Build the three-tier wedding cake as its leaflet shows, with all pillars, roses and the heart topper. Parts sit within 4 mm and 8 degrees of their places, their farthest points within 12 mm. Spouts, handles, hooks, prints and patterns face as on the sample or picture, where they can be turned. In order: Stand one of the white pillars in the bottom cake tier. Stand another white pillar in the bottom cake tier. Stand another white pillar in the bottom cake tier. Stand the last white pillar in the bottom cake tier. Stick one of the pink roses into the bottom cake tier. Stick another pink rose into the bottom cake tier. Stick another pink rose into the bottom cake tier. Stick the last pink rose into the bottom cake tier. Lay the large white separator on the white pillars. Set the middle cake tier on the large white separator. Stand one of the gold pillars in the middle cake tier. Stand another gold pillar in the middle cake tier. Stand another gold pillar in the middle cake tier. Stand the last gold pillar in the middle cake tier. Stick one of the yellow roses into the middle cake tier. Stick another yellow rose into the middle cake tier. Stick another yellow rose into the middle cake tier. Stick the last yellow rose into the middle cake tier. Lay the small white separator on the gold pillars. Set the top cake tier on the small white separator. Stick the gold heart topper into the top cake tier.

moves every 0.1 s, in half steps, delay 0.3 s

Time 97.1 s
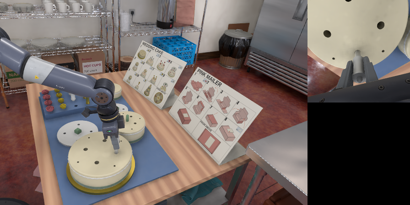C532 R477651414517598502490500600023e388558402

R498568496
R498554496
hold
R496520497
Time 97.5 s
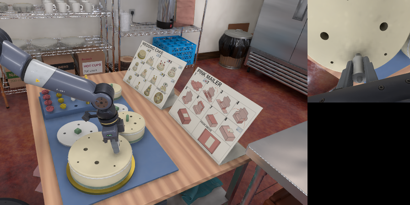C532 R477656414518598502490500600023e389560402

R496510497
R496508497
hold
hold
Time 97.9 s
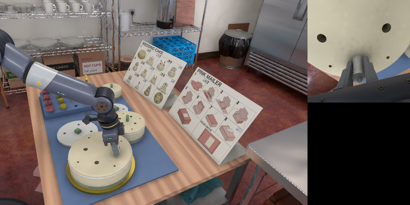C532 R477658414518598502490500600023e390561402

R496516497
R498522496
R498530496
R498536496
R498538496
R496534497
